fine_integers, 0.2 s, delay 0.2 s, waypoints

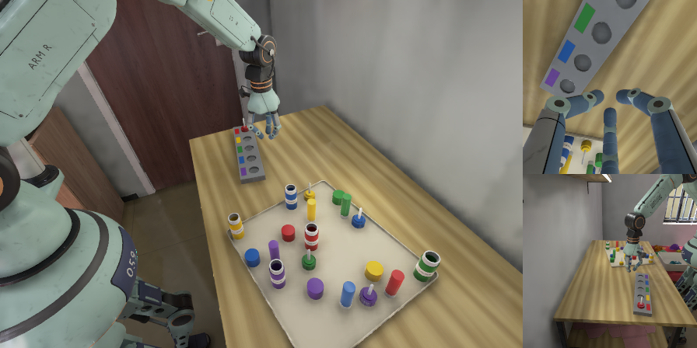R 512 288 103, 0 1 -100, 100 -2 0, 19, tips 0 -18 146, 15 9 147, -15 9 146. Base. Camera 328 -394 551, 16 74 -66, 95 -30 -11
51172,28812,10337,-22396,-21877,-120,1949,0,-1767,14642,1547,919,14656,-1499,918,14630,0,0,0

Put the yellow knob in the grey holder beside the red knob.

53198,18718,10337,-24132,-20096,-8,1974,0,-1798,14646,1534,911,14657,-1598,950,14630,23,0,5
